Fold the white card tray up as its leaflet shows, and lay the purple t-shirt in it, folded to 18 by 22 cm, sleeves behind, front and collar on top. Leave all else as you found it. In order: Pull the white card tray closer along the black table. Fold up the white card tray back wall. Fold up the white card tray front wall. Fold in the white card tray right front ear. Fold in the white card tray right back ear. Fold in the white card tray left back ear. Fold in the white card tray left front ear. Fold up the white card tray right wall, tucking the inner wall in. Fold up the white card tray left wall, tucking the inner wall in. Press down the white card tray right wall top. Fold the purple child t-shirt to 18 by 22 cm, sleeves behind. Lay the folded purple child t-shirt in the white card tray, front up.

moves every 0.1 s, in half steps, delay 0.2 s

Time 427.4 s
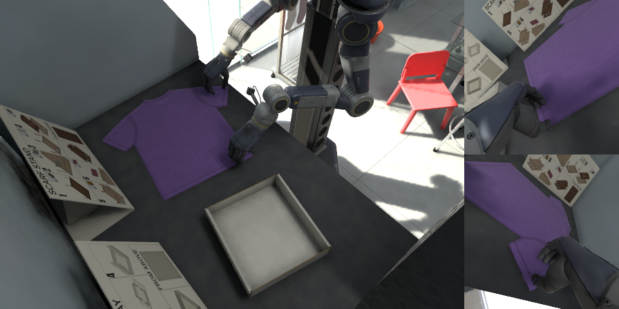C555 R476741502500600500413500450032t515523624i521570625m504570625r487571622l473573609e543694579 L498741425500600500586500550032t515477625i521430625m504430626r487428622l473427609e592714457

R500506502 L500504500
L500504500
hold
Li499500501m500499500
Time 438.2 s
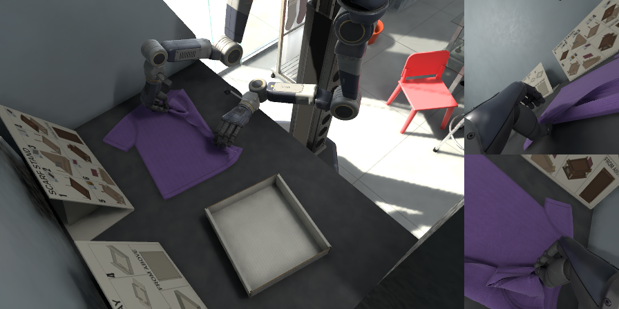C555 R427738474534592520421540454000t515539622i522547625m504546625r487547622l473549610e486710520 L481737432461567437536574557043t515482624i521424626m504424625r488423622l473421609e585716455

L516498487
hold
L504500498
hold
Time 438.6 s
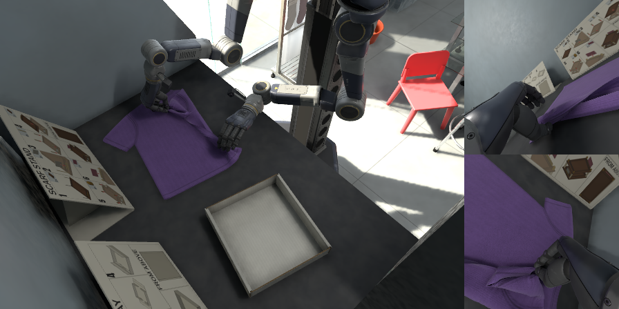C555 R427738474534592520421540454000t515539622i522547625m504546625r487547622l473549610e486710520 L484737430461567437535574557043t515482624i521424626m504424625r488423622l473421609e588715454

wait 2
L502500502502500500500t500496500i500505500m500504500r500505500l500503500
L502502504504500498500t500495500i500506500m500505500r500506500l500504500
L502504504504500498500i500506500m500505500r500506500l500504500
L502504502504500498500t500496500i500507500m500505500r500506500l500504500
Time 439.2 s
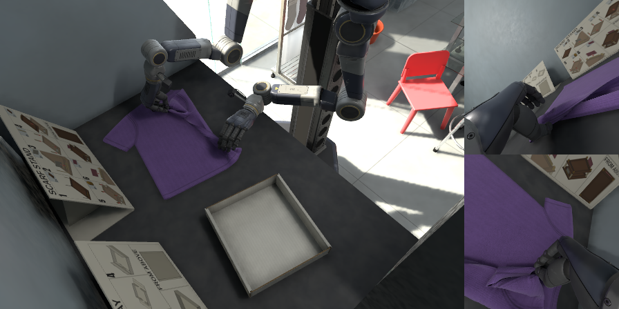C555 R427738474534592520421540454000t515539622i522547625m504546625r487547622l473549610e486710520 L484737430461568437535574557041t515482624i521425626m504425625r488424622l473422609e589715454

L502504502506500498500t500496500i500506500m500505500r500506500l500504500
L502504502506500496500i500507500m500505500r500506500l500504500
L502504502504500496500t500496500i500507500m500505500r500506500l500504500
L502504502504500498500t500496500i500507500m500505500r500506500l500505500
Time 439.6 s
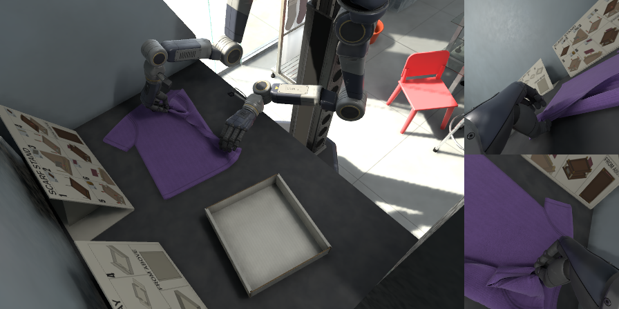C555 R427738474534592520421540454000t515539622i522547625m504546625r487547622l473549610e486710520 L484738430462571440537571560028t515476624i521434626m504432625r488433622l473428609e589715454

L502504502t500497500i500507499m500505500r500506500l500505500
L504504502t500496500i500507499m500505500r500506500l500505500
L504504504i500506500m500505500r500506499l500506500
L504504504t500497500i500505500m500505500r500506499l500506500
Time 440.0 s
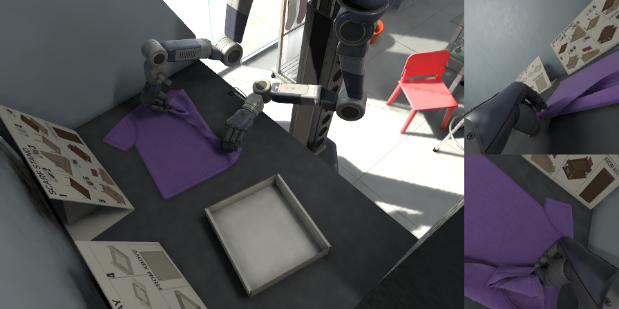C555 R427738474534592520421540454000t515539622i522547625m504546625r487547622l473549610e486710520 L484739431464573442539568562015t515471624i521443626m504438626r488440622l473433609e589715454

L502504502t500497501i500506499m500506500r500506500l500506500
L502504502t499497501i500505499m500506500l500506500
L502504502t499496500m500506499r500505500l500506500
L502504502t499494500m500506500l500506500
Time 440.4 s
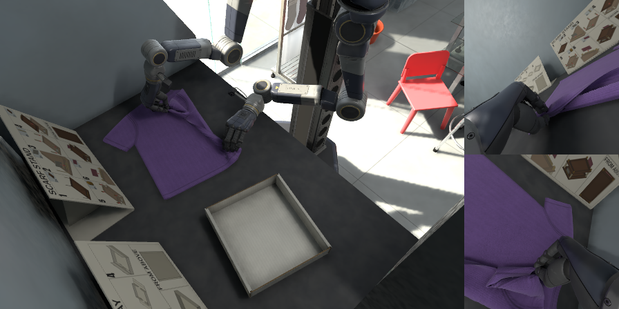C555 R427738474534592520421540454000t515539622i522547625m504546625r487547622l473549610e486710520 L485740431464573442538568562003t516465624i521449626m504446626r488449622l473442610e589715454

L502504502t500498499i500503499m500502499l500506500
Lt500491497i499508497m500503498
Lt501484495i499513496m500506497
Lt501480493i498514494m500507497
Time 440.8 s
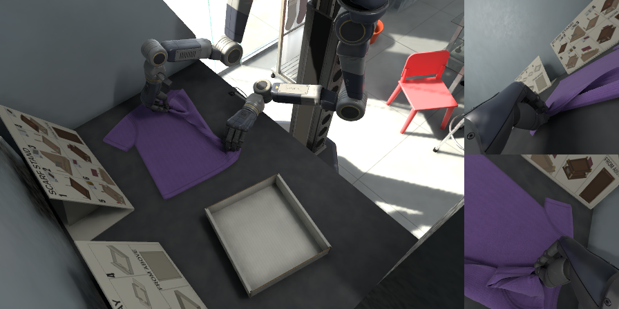C555 R427738474534592520421540454000t515539622i522547625m504546625r487547622l473549610e486710520 L485740432464573442538568562000t516463625i521447626m504448627r487453622l473448610e589715454

hold
hold
hold
L502494498
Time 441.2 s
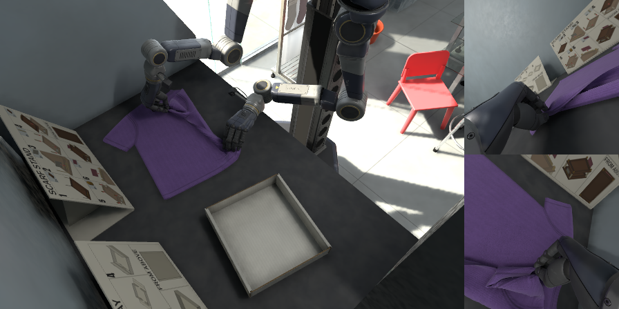C555 R427738474534592520421540454000t515539622i522547625m504546625r487547622l473549610e486710520 L485741432464573442538568562000t515462625i520447626m503449626r488453622l473451610e589715454

L502488498
L500482498
L500480498
L500482498
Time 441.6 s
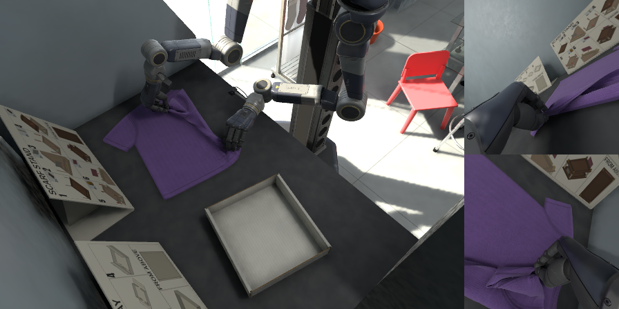C555 R427738474534592520421540454000t515539622i522547625m504546625r487547622l473549610e486710520 L485739431464573442539568562000t514462625i520447626m503449626r488453622l473451610e589715454

L500486498
L500490498
hold
hold
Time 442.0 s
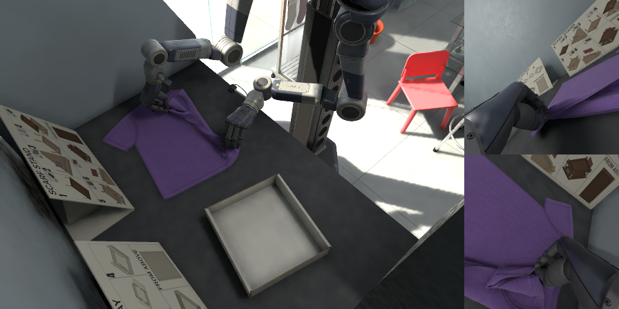C555 R427738474534592520421540454000t515539622i522547625m504546625r487547622l473549610e486710520 L485736431464573442539568562000t514462625i520447626m503449626r488453622l473451610e589715454

hold
R500498500 L500492492508504494500
L499486484516510487500
R498498498 L499482480518512487500
L497482482518512487500
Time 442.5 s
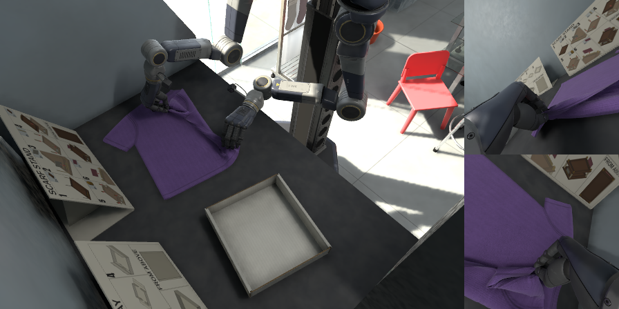C555 R427738474534592520421540454000t515539622i522547625m504546625r487547622l473549610e486710519 L484735430465575444541566563000t514462625i520447626m503449626r488453622l473451610e590715454

R498500500 L497484482518512487500
R498500500 L497486482518512487500
L495490484518510487500
R500498498 L493492484515510485500
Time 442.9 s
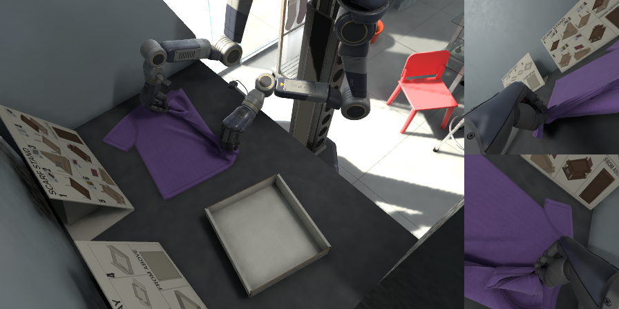C555 R426738473534592520421540454000t515539622i522547625m504546625r487547622l473549610e486710519 L484732426469585459553552567000t514462625i520447626m503449626r488453622l473451610e592714455

R498498498 L491494484515510485500
L491496486515510483500
R498500500 L493498486515510483500
L491498486515510483500
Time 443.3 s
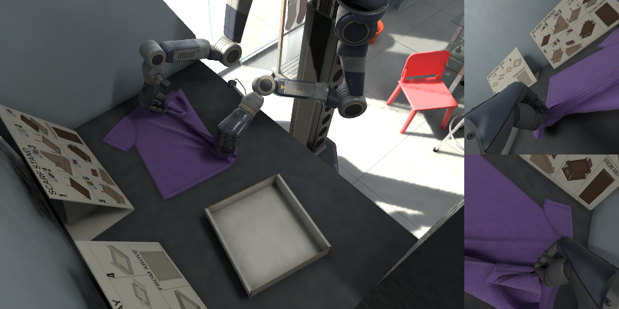C555 R425738473534592520421540454000t515539622i522547625m504546625r487547622l473549610e485709519 L482731423475593472563537568000t515462625i519447626m503449626r488453622l473451610e588715457

R500500500 L491498486515508483500
R498500500 L491498486515508485500
R498498500 L491502486515510483500
R500498500 L492504488515510483500e435494515
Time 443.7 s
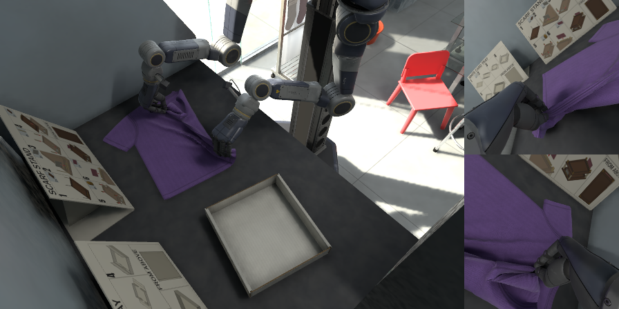C555 R425738473534592520421540454000t515539622i522547625m504546625r487547622l473549610e485709519 L480731421486598486572520567000t515462625i519447626m503449626r488453622l473451610e577716461

R500498498 L490504488515508481500e432492513
R498498498 L488508490515508481500e432488505
R498500500500500502500 L490508488513506481500
R498500500 L490510490513506481500
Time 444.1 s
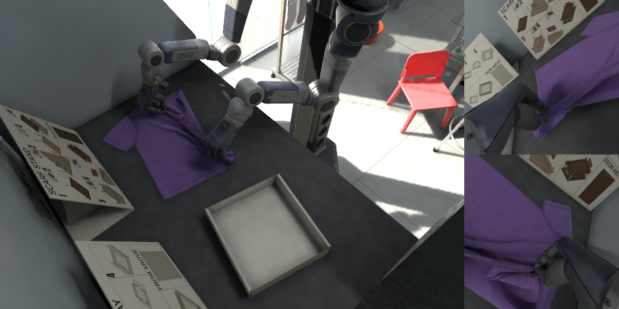C555 R424738472534592520421540454000t515539622i522547625m504546625r487547622l473549610e484709518 L478732418499600498578502563000t515462625i519447626m503449626r488453622l473451610e564715463

L490510490513508481500
R500498498 L490510488513508481500
R498498498 L488510488513506481500
L488510490513506481500
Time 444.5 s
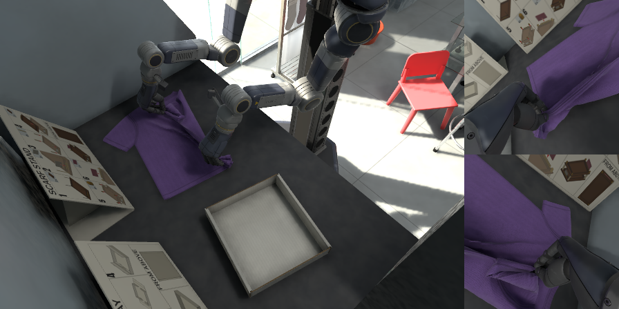C555 R424738472534592520420539454000t515539622i522547625m504546625r487547622l473549610e484709518 L476734416514599509580484558000t515462625i519447626m503449626r488453622l473451610e551712462

hold
hold
L504498500500500500500
L502498500
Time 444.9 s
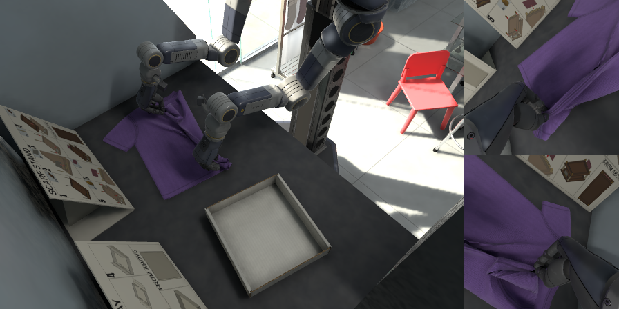C555 R423738472534592520421539454000t515539622i522547625m504546625r487547622l473549610e484709518 L474736415526595517580469552000t515462625i519448626m503449626r488453622l473451610e541707460

hold
R502498502
R514486507498500504500 L504494508496500504500
R527474513494500508500 L507486514494500508500
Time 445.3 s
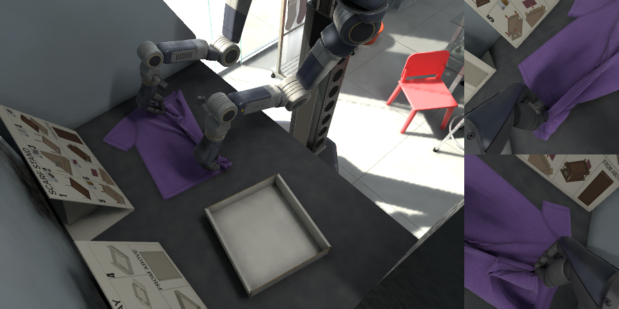C555 R423738472534592520420539454000t515539622i522547625m504546625r487547622l473549610e484709518 L474736415526595517580469552000t515462625i519448626m503449626r488453622l473451610e541707460

R533470517494500508500 L509482516494500510500
R535470517494500508500 L509484516494500508500
R533470517494500508500 L507486516494500508500
R533472517496500508500t505531484 L507486516494500508500
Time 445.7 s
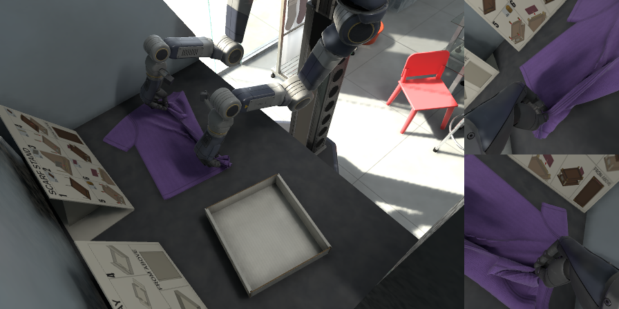C555 R427734474529594517419534453000t515539622i522547625m504546625r487547622l473549610e488711521 L474734417521597514581475553000t515462625i519447626m503449626r488453622l473451610e544709461

R535476519496500508500 L511488516494500508500
R535478521496500508500 L513492516494500508500
R537480521496500508500 L515494515494498510500
R537482521496500508500 L517494515494498510500
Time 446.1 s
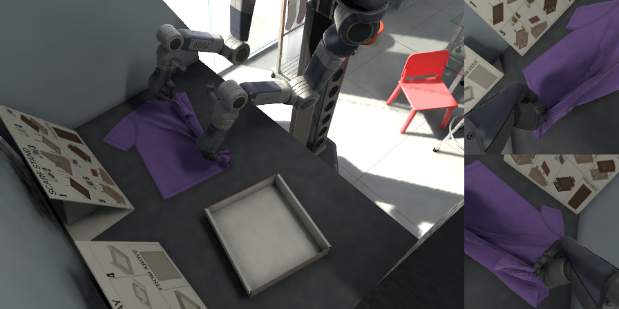C555 R434728478523596513417526452000t515539623i522547625m504545625r487547622l473549610e494713526 L476731420515598509582482554000t515462625i519447626m503449626r488453622l473451610e550711463

R537482521496500506500 L519496513494498508500
R537482521494500506500 L519498513494498508500
R537486521494500508500 L519498513494498510500
R539490520496500508500 L519498513494498510500
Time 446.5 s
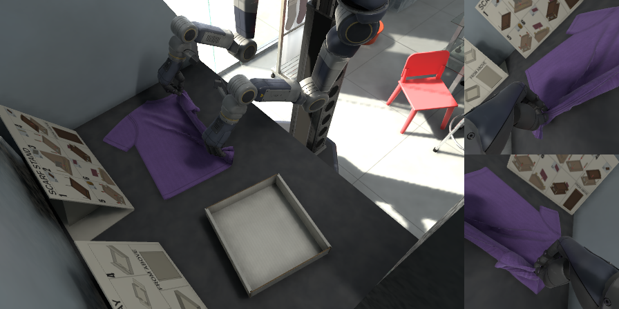C555 R442724482517598510415520451000t515539623i522547625m504545625r487547622l473549610e500715531 L479730423508600505582491556000t515462625i519447626m503449626r488453622l473451610e558714463

R537498523496500506500 L519500513494498508500
R535506523496500506500 L519502513494498508500
R537510523498500506500 L518504511494498508500
R537514523498500504500 L518506511496498506500
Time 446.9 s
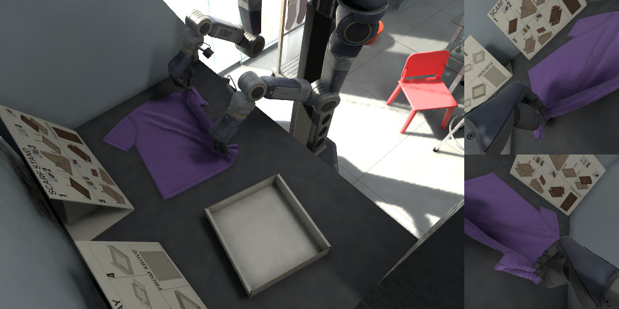C555 R450722487511599506414513450000t515539623i522547625m504545625r487547622l473549610e509716539 L482730426501600500582499557000t515462625i519447626m503449626r488453622l473451610e568716463

R537516521496500504500 L518508511496500506500
R537516521496500506500 L516508511494500508500
R537516523496500506500 L518508511494498508500
R535518523496500506500 L518508509494498506500
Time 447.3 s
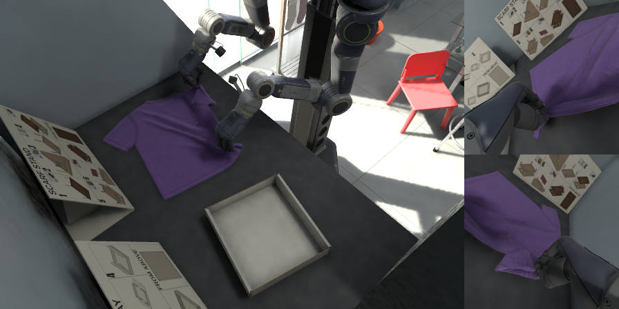C555 R457725491507600504414508450000t515539623i522547625m504545625r487547622l473549610e519715551 L486731428495600497581506558000t515462625i519447626m503449626r488453622l473451610e578716461

R533520521 L518510509496500506500
R533522521498500502500 L516510509496500506500
R531524519498500504500 L516510509496500504500
R531528519 L516512509498500504500
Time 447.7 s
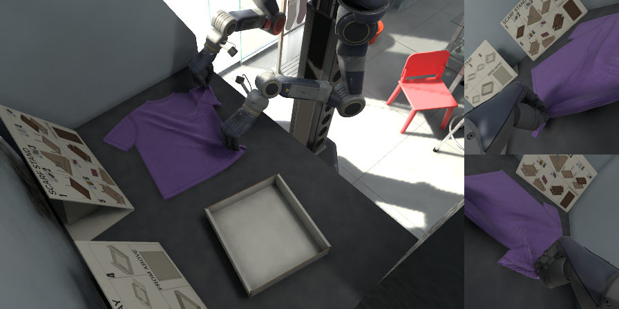C555 R465729496503600502413504450000t515539623i522547625m504545625r487547622l473549610e531709564 L489733430490599493580512558000t515462625i519447626m503449626r488453622l473451610e588715458

R531528519498500502500 L518512507498500504500
R529526519498498502500 L516510505
R518516511 L510506504498500502500
hold
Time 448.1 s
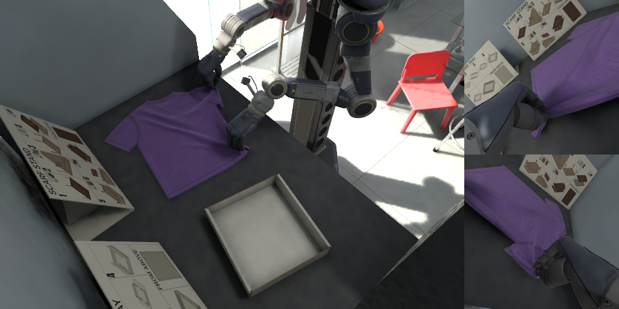C555 R471735500501600501413501450000t515539623i522547625m504545625r487547622l473549610e539700575 L493736432487599491580516558000t515462625i519447626m503449626r488453622l473451610e596714455

hold
hold
hold
R500498502
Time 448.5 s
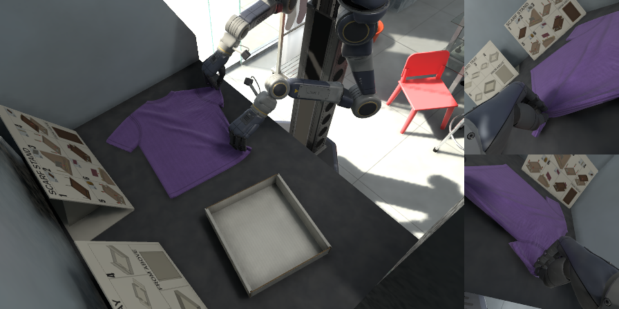C555 R474737501500600500414500449000t515539623i522547625m504545625r487547622l473549610e541697578 L494737432486598490580518558000t515462625i519447626m503449626r488453622l473451610e598713455

R498498502
hold
hold
hold
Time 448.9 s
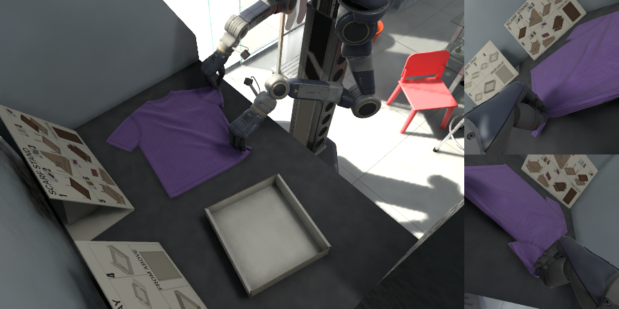C555 R473737502501600500414501449000t515539623i522547625m504545625r487547622l473549610e541697578 L494737432486598490580517558000t515462625i519447626m503449626r488453622l473451610e598713455

R492486494 L496494498502500496500
R481472487502502498500 L494490494506500492500
R477468485502502496500 L492488492506502492500
R477468485502500496500 L492488494506502492500
R477466485504498496500 L492488494506502492500
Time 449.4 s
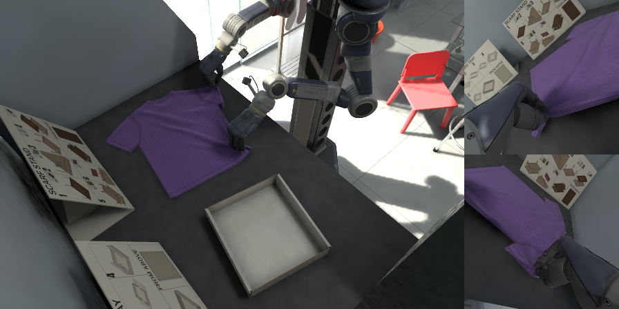C555 R471734500501600501413501450000t515539623i522547625m504545625r487547622l473549610e539700574 L493736431489599492580514558000t515462625i519447626m503449626r488453622l473451610e594714456

R475468483504500496500 L492488494506502492500
R473470481502500496500 L492490494506500490500
R471472481504500494500 L492492494508500490500
R471472481504500494500 L492492494508502490500
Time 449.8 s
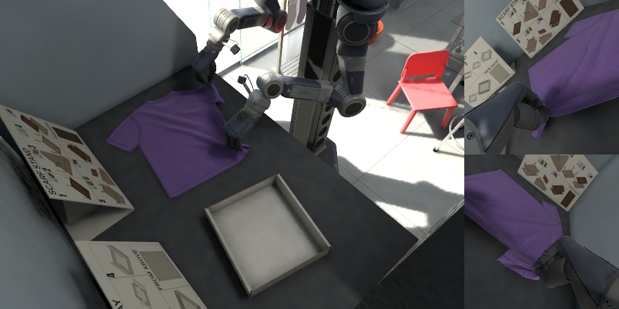C555 R466727496504600503414505450000t515539623i522547625m504546625r487547622l473549610e529709563 L491734430495600496582506557000t515462625i519447626m503449626r488453622l473451610e586716459

R471472481504500494500 L492490494506502492500
R471474479504500494500 L492492494506502492500
R469480479504500494500 L492494494508502490500
R467488481504500494500 L490494492508500490500
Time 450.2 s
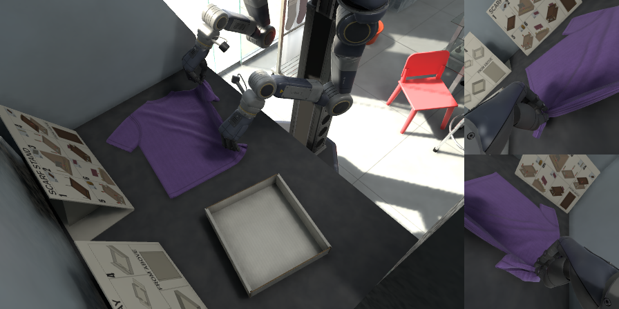C555 R459721492509599505414511450000t515539623i522547625m504546625r487547622l473549610e517715548 L489732429503600502582497557000t515462625i519447626m503449626r488453622l473451610e576716461

R469494481504500492500 L490496492508500490500e450494512
R469500479504500492500 L492498494508502488500e452492512
R469506479504500494500 L492500496506502488500e456492508
R469510481504500494500 L492502494506502490500
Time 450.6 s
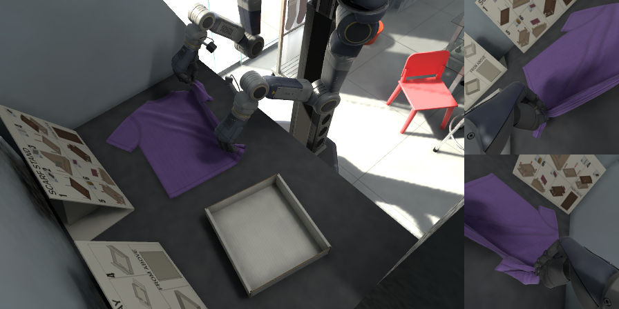C555 R452718488515599508415517450000t515539623i522547625m504546625r487547622l473549610e506716536 L487731427511599508582487556000t515462625i519447626m503449626r488453622l473451610e565715463

R471510481504500492500 L492502492508502490500
R471514481506500492500 L492504492508500490500
R471520483506500494500 L492506494508500490500
R473522483504500494500 L492508494508502488500
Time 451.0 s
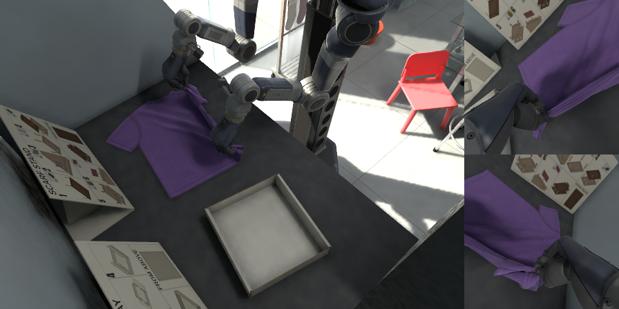C555 R445720483521597512416524451000t515539622i522547625m504546625r487547622l473549610e498715529 L485731426520597513581476553000t515462625i519448626m503449626r488453622l473451610e556713464

R473524483504500494500 L492508494506502488500
R473524483504500494500 L492508494506502490500
R473524485504500494500 L492510494508502490500
R475524485504500494500 L492510494508502490500
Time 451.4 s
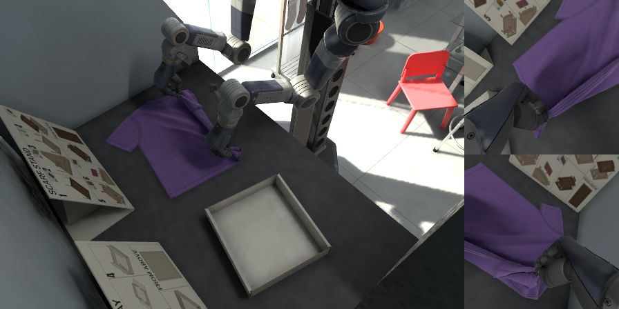C555 R439725479526595516418531452000t515540622i522547625m504546625r487547622l473549610e493713525 L483733425529594518579466551000t515462625i519448626m503449626r488453622l473451610e549711464

R477526487504500494500 L492508494506502492500
R479526487504500494500 L494508496504500492500
R479526487504500494500 L496510498504500492500
R479526487504500494500 L494512496506502492500
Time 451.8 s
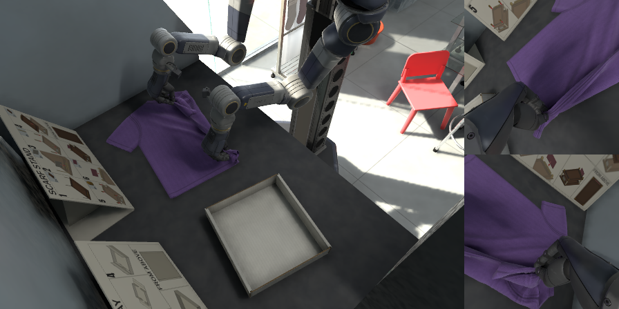C555 R433731476532593519420537453000t515540622i522547625m504546625r487547622l473549610e489711522 L481735424536591522577458548000t515462625i519448626m503449626r488453622l473451610e542708462

R480524489502500496500 L494510494506502492500
R490514494 L498504498
R498504498500500500500
hold
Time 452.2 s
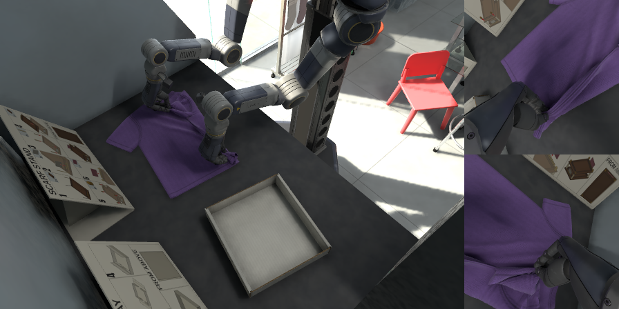C555 R428737473536591521422542454000t515540622i522547625m504546625r487547622l473549610e485709519 L480738423542587526574450545000t515462625i519448626m503449626r488453622l473451610e538706461

L502500500
hold
hold
hold
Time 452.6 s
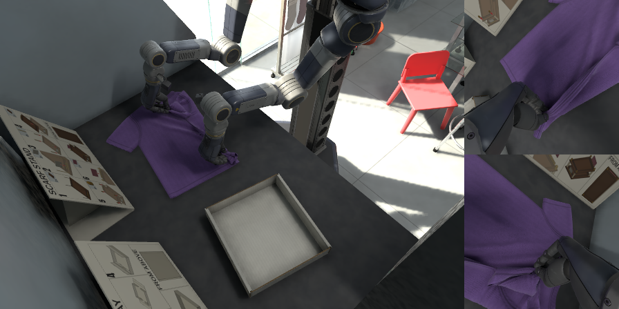C555 R428737473536591521422542454000t515540622i522547625m504546625r487547622l473549610e485709519 L480738423543587526574450545000t515462625i519448626m503449626r488453622l473451610e538706461

R504498500
hold
hold
hold
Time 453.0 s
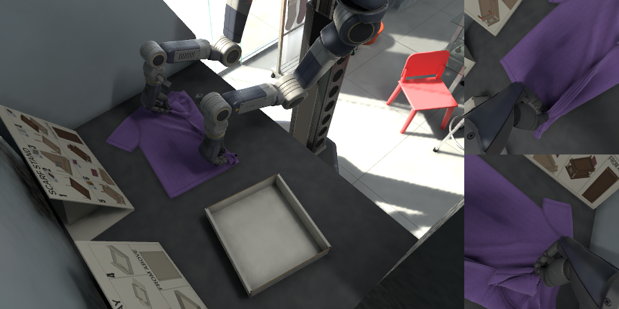C555 R428737472536591521422542454000t515540622i522547625m504546625r487547622l473549610e485709519 L480738423543587526574450545000t515462625i519448626m503449626r488453622l473451610e538706460

R502498502500500502500t504527486i497483491m500493495r500502500l499502500 L502498500498500504500t502484494i501512496m501504498r500498500l499499500
R500498500498500502500t502512495i499498498m500505499r499510501l499506500 L502498500494500508500t501495497i501501499m501495499r500492501l498492501
R500498500498500504500t501492501i500514501m500514501r499515500l499518500 L502498502494500510500t500508499i501492499m501485500r499480502l498484501
R502496500498500504500t501485502i499518501m501519501r500517500l500519500 L500500502494500510500t500512500i500483500m501488500r500486500l500484500
R502496500498500504500t501482503i499517500m501514500l501513500 L500500500494500510500t500513501i500482499m500488500
